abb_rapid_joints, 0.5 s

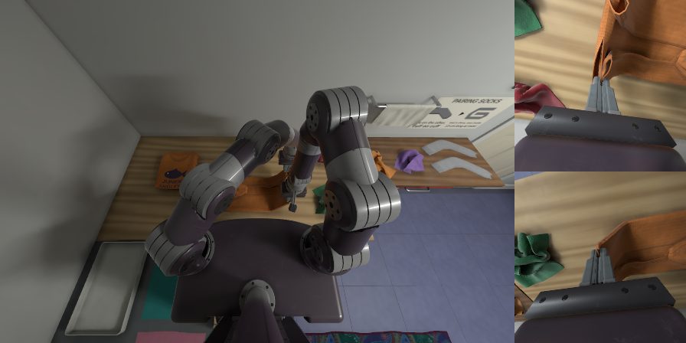R joints -12 21 36 127 6 -4 6, 286 -135 930, 1 -1 -100, 1 100 -1, 4. L joints -41 54 20 62 0 44 42, 440 -135 928, 0 -1 -100, -1 100 -1, 3. Torso joints 792. Base. Head 0 60. Camera 9 14 1652, 50 -1 -87, 0 -100 1
T_ROB_R: MoveAbsJ [-11.8,20.6,35.7,126.9,6.4,-3.7,5.8], vmax, fine, tool0;
T_ROB_R: g_MoveTo 4.4;
T_ROB_L: MoveAbsJ [-41.3,53.9,19.7,62.4,-0.1,43.9,41.9], vmax, fine, tool0;
T_ROB_L: g_MoveTo 3.4;
Set_torso [791.6];
Set_base [0.0,0.0,0.0];
Set_head [0.0,60.1];

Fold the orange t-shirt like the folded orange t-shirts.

T_ROB_R: MoveAbsJ [-25.3,38.2,-6.5,147.9,20.6,0.0,5.0], vmax, fine, tool0;
T_ROB_R: g_MoveTo 0.0;
T_ROB_L: MoveAbsJ [-35.7,41.5,24.2,74.3,0.7,39.6,35.7], vmax, fine, tool0;
T_ROB_L: g_MoveTo 0.0;
Set_base [0.1,-0.1,0.0];
